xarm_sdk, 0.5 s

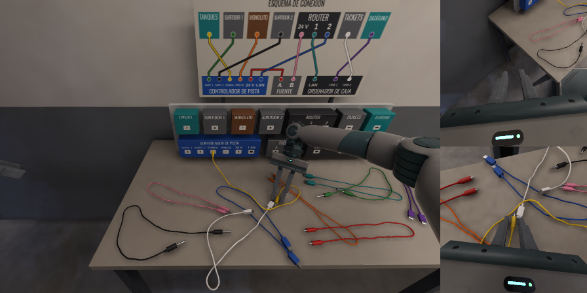R 592 -222 17, -51 27 -82, 47 88 0, 25. L 502 555 245, 47 -33 -82, -57 -82 0, 30. Base. Head 0 36. Camera 139 1 590, 81 0 -59, 0 -100 0
right.set_servo_cartesian([591.8, -221.7, 16.7, -180.0, -35.2, 151.7])
right.set_gripper_position(165)
left.set_servo_cartesian([501.9, 555.1, 244.8, 179.7, -35.0, -34.4])
left.set_gripper_position(196)
base.move(0.0, 0.0, 0.0)
head.move(-0.1, 36.0)

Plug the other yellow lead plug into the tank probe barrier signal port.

right.set_servo_cartesian([593.0, -222.3, 20.7, -180.0, -35.2, 151.6])
right.set_gripper_position(0)
left.set_servo_cartesian([502.4, 555.2, 244.7, 179.7, -35.0, -34.4])
